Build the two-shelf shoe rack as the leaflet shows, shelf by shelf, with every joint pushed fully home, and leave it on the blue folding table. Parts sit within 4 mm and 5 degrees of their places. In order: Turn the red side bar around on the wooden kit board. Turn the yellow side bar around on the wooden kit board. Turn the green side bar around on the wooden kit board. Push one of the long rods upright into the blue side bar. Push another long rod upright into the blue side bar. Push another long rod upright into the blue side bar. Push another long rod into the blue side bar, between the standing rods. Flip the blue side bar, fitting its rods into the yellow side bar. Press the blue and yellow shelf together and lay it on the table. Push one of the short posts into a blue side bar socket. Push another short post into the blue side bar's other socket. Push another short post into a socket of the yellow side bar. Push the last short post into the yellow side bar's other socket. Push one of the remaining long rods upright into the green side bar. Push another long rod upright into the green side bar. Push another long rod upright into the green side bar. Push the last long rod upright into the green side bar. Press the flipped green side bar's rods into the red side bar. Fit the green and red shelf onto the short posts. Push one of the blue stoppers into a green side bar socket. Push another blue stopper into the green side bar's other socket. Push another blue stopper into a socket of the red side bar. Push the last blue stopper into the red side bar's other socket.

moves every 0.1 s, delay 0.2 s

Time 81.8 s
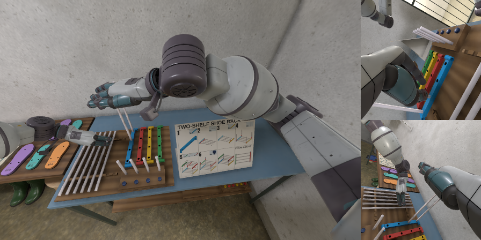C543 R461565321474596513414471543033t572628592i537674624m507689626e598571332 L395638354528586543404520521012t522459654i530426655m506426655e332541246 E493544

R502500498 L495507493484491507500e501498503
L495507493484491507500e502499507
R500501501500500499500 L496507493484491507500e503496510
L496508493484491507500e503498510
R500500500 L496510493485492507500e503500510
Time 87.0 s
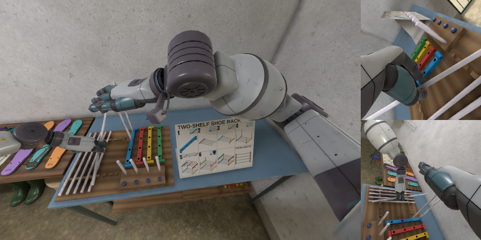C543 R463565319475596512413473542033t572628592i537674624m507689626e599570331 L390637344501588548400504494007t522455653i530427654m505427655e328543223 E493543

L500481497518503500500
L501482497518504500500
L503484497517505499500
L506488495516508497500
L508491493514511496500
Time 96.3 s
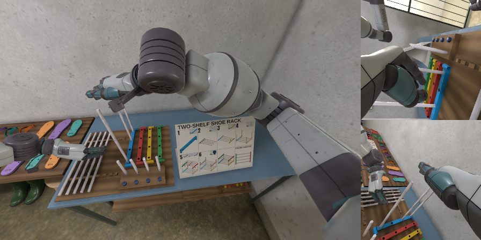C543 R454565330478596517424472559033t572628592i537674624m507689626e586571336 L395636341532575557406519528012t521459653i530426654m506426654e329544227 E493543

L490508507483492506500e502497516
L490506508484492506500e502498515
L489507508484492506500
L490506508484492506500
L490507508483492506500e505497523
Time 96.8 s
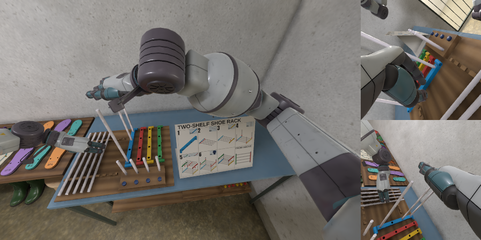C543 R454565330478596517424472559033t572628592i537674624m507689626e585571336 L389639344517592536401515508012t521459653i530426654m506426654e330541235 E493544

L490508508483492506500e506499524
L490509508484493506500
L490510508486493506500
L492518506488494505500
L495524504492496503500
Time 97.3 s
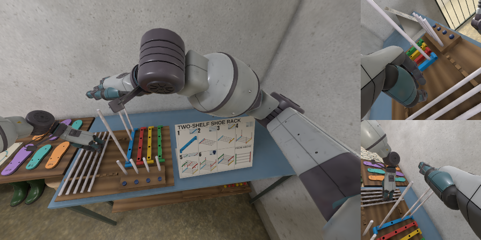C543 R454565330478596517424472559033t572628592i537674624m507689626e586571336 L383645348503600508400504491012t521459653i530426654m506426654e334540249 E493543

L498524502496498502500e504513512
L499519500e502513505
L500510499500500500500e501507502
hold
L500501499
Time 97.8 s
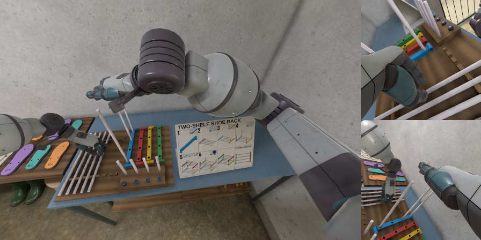C543 R454565330478596517424472559033t572628592i537674624m507689626e586571336 L381654348500600500401500487012t521459653i530426654m506426654e336544255 E493544

hold
hold
hold
L501500499
L501500498
L501501498
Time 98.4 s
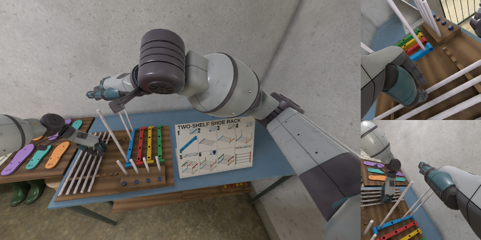C543 R454565330478596517424472559033t572628592i537674624m507689626e586571336 L381655348500600500401500487012t521459653i530426654m506426654e336544255 E493543

hold
hold
hold
L500504500
L500508500
L500513500501500500500
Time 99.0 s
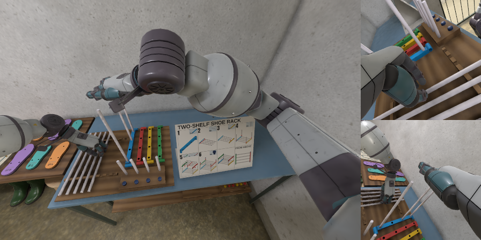C543 R454565330478596517424472559033t572628592i537674624m507689626e586571336 L381655348500600500401500487012t521459653i530426654m506426654e336545255 E493543

L500515500
L500514499
L500512500
L500509500
L500506500
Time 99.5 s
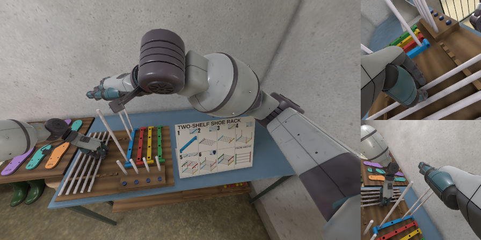C543 R454565330478596517424472559033t572628592i537674624m507689626e586571336 L382662348500600501401500487011t521457653i530426654m506426654e337548257 E493543

Lt500502501
hold
Li500501500m500501500
Li500505500m500499500
hold
Lt500498500i500501500m500501500
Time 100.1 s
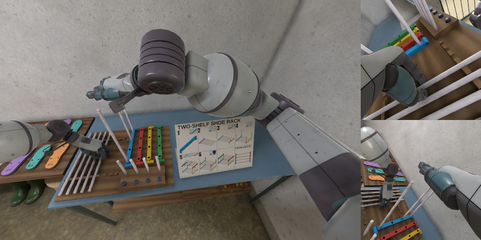C543 R454565330478596517424472559033t572628592i537674624m507689626e586571336 L382663348500600501401500487010t521457653i530426655m506426654e337548258 E493543

Lt501491497i500504497m500503499
Lt502485495i500508496m500505498
Lt502485495i500510496m500505498
hold
Lt501487496
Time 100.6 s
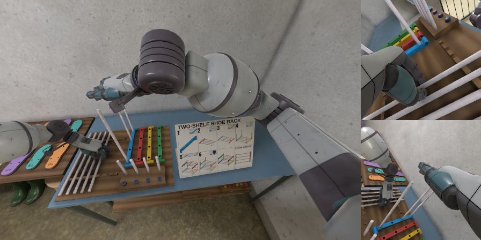C543 R454565330478596517424472559033t572628592i537674624m507689626e586571336 L382664348500600501401500487007t522455652i530427654m506427654e337548258 E493543

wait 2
L500493500
L500485500501500500500
L500473500504500500500
L499466498507501500500
L500466497512502499500
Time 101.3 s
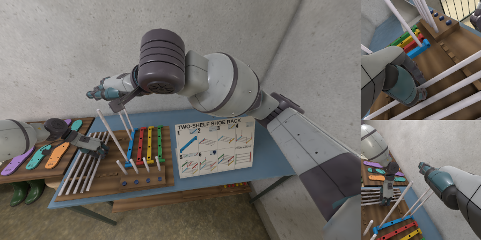C543 R454565330478596517424472559033t572628592i537674624m507689626e586571336 L382657348500600503401501487007t521455652i530427654m506426654e335546254 E493543

L500471497516503499500
L499475496518504499500
L499475497519504499500
L500476497518503498500
L500476497518503498500
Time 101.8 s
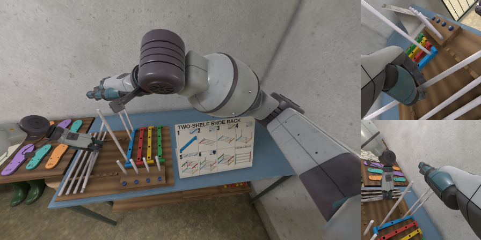C543 R454565330478596517424472559033t572628592i537674624m507689626e586571336 L381641347502595532400504494007t521455652i530427654m506426654e330544234 E493543

L500476497519504499500
L500477496519504499500
L499477497519503499500
L499477498519503498500
L501479498518505498500
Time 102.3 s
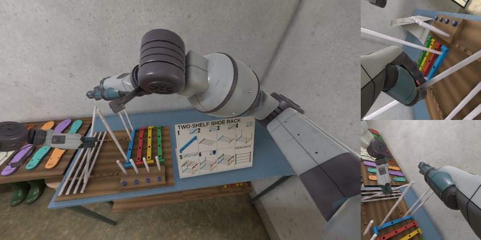C543 R454565330478596517424472559033t572628592i537674624m507689626e586571336 L381627347506578562400507502007t521455652i530427654m506426654e328544216 E493543

L503482499516507497500
L505488501513510496500
L507493503511513495500
L509494505510515494500
L510495506509516494500
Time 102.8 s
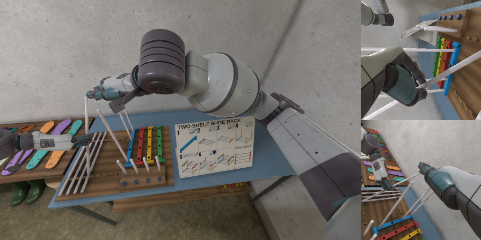C543 R454565330478596517424472559033t572628592i537674624m507689626e586571336 L384618348522558579402510519007t521455652i530427654m506426654e328545211 E493543

L510497505509516494500
L510497505509516494500e501500527
L510497505509516495500
L510495507509516495500
L511497506508516494500
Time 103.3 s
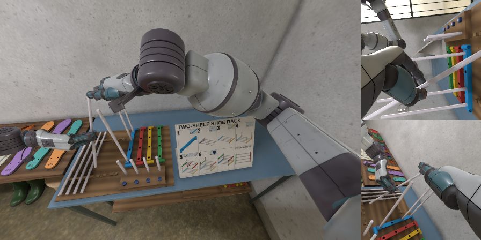C543 R454565330478596517424472559033t572628592i537674624m507689626e586571336 L391614350551540576414514550007t521455652i530427654m506426654e329545225 E493543

L511498506508516494500
L511497506509516495500
L511497507509516495500
L511496507508516494500
L512497507508516494500
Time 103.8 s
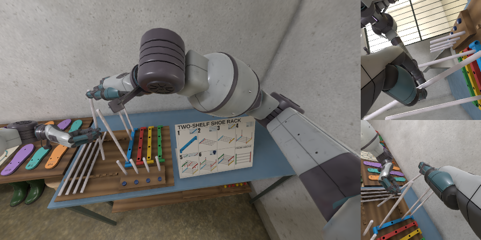C543 R454565330478596517424472559033t572628592i537674624m507689626e585571336 L398612352575522562435512575007t521455652i530427654m506426654e332549242 E493543

L512496507509516495500
L512496507509516495500
L513497507508515494500e516506537
L515497508507514495500e516506535
L520498509506511497500e514506527
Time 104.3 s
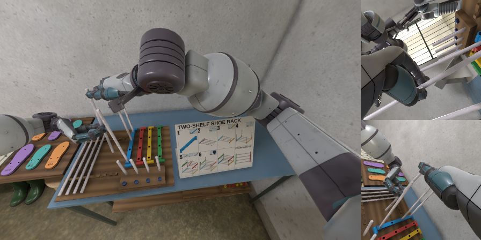C543 R454565330478596517424472559033t572628592i537674624m507689626e586571336 L405609355592505539461504592007t521455652i530427654m506426654e339554261 E493543

L524502509504507498500e512506522
L525503508e509504515
L522507506501501500500e507504511
L514510503e505505508
L506512501e504505505
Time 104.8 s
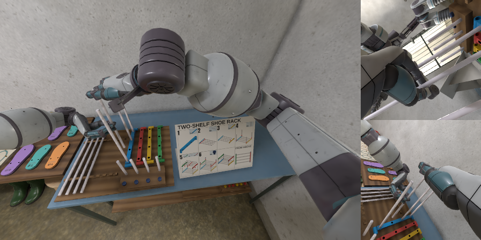C543 R454565330478596517424472559033t572628592i537674624m507689626e585571336 L417610359596499527473499596007t521455652i530427654m506426654e345557273 E493543

L501510501
L500506501
hold
hold
hold
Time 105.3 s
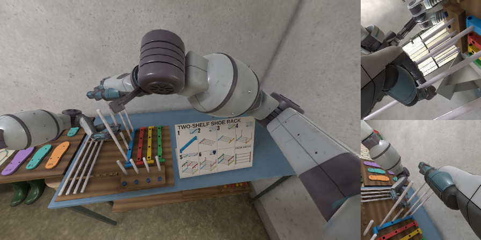C543 R454566330478596517424472559033t572628592i537674624m507689626e586571336 L418615359596499527473499596007t521455652i530427654m506426654e347559274 E493543

hold
L502502499
L504503499
L504503500
L502503501
hold
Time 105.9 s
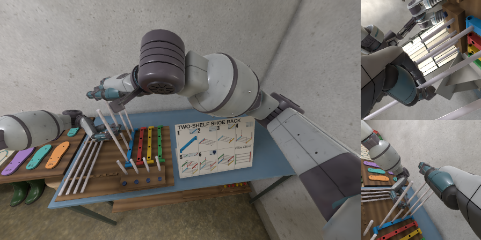C543 R454565330478596517424472559033t572628592i537674624m507689626e586571336 L419615359596499527473499596007t521455652i530427654m506426654e347559275 E493543

hold
hold
R492502506501500501500
R482505514502500502500 L500501500
R471509522502500503500 L500503500
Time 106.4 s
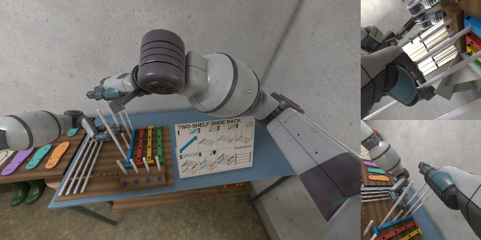C543 R454565330478596517424472559033t572628592i537674624m507689626e585572336 L420616359596499527473499596007t521455652i530427654m506426654e347560275 E493544

R464511528503500504500 L499503500
R460512531504500505500 L499502500
R460512531504500505500 L500501500
R460512531504500506500e476512501 L501501500
R460511531505500506500 L500501500
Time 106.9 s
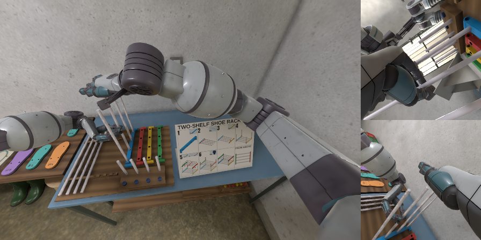C543 R436571344472594521426465558033t572628592i537674624m507689626e573578337 L420617359596499527473499596007t521455652i530427654m506426654e347560275 E493543

R461513531505500506500 L500502500
R463513529504500505500 L499501500500500499500
R473518521503500504500i500499500 L500502500
R485520512
R495518505502500502500i501504494 L501500500
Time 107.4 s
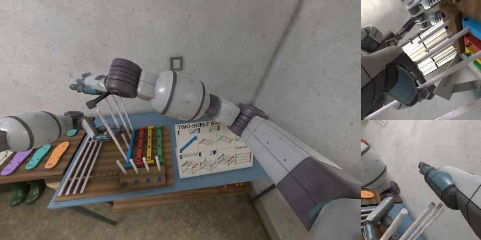C543 R416577360465590527429456555033t572628592i537674624m507689626e560584336 L419617359596499527473499596007t521455652i530427654m506426654e348561275 E493543

R500514501e504509496
R501508499
hold
hold
L500501500
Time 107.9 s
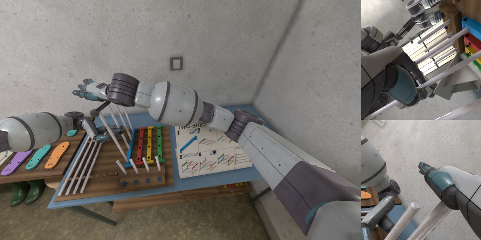C543 R413584362463588529430453554033t572628592i537674624m507689626e561588335 L420617359596499527473499596007t521455652i530427654m506426654e347561275 E493543

Ri500499500
R500502500i500503495 L500501500
R500505500 L500502500
R500510500 L500505500
R500513500 L500506500
